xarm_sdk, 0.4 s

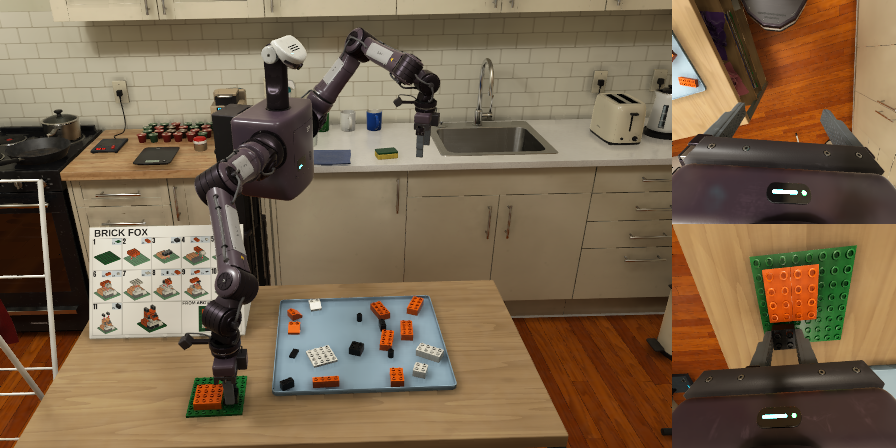R 238 -779 38, 0 0 -100, -36 93 0, 30. L 498 118 354, 0 0 -100, 0 100 0, 110. Base. Camera 813 -1708 993, -29 85 -44, 95 31 -2
right.set_servo_cartesian([237.8, -778.9, 38.2, -179.9, -0.1, -159.2])
right.set_gripper_position(235)
left.set_servo_cartesian([498.3, 117.5, 354.4, 179.9, -0.1, -180.0])
left.set_gripper_position(850)
base.move(0.0, 0.0, 0.0)

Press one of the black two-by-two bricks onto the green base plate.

right.set_servo_cartesian([232.9, -782.9, 35.8, -179.9, -0.1, -159.2])
right.set_gripper_position(0)
left.set_servo_cartesian([498.2, 117.6, 354.5, 179.8, -0.2, -180.0])
